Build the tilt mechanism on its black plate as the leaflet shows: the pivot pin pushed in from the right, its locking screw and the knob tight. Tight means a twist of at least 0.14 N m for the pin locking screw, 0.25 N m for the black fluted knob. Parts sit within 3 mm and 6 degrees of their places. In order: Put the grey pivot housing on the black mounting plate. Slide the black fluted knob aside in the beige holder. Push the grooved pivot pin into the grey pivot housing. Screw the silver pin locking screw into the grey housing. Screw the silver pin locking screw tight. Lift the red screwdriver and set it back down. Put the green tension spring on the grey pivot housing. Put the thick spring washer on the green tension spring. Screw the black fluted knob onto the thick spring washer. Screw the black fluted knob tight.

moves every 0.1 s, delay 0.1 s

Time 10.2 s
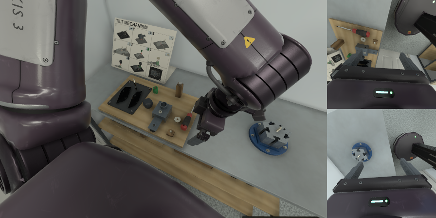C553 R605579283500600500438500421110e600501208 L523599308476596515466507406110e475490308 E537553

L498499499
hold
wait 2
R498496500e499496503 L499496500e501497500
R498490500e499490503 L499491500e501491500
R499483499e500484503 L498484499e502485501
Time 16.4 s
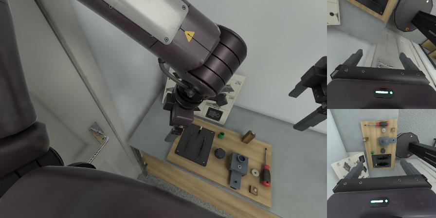C553 R577579320500600500474500404110e601500249 L492598311472596505505507400110e447490293 E514552

E383499
E410499
E446500
hold
hold
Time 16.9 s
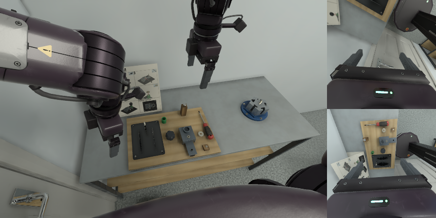C553 R522579348500600500526500403110e579501298 L453599297473596490555507416110e424490258 E484552

hold
hold
hold
hold
R501516496
R503535494
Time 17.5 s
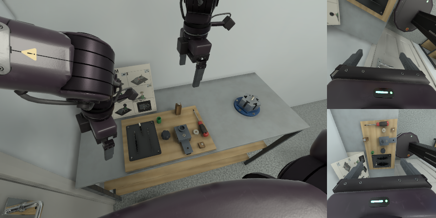C553 R520582348500600500527500404110e579502300 L452599296473596490556507417110e423490257 E483552

R505550493
R505558493500501500500
R505562492e507532520
R505561492e508539522
R504556493e508541520
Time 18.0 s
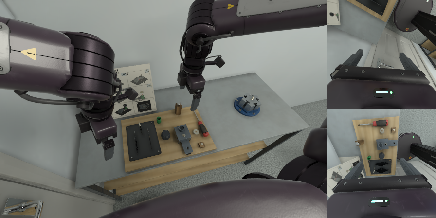C553 R523614344500600499527499404110e584518310 L452598296473596490556507417110e423490257 E483552

R502552495e502537517
R501550496501500500500e499535515
R501549497e497533513
R500548498e494534512
R500548498e495535510
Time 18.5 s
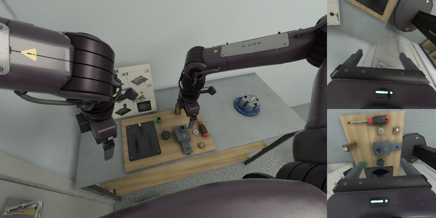C553 R524642343500600500526500404110e584537318 L452598296473596490556507417110e423490257 E483552

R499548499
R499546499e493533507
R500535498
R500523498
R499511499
